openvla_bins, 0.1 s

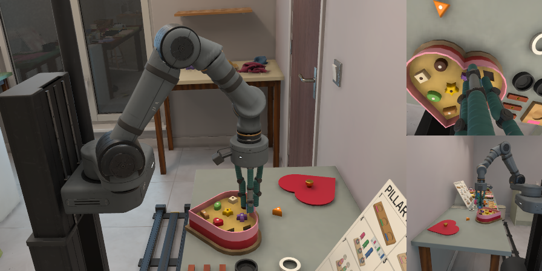R 131 192 1087, 6 92 39, 84 16 -52, 24. Base. Camera 696, -6 -92 -38

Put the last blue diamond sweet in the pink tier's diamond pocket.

126 134 121 128 126 126 41 128 128 128
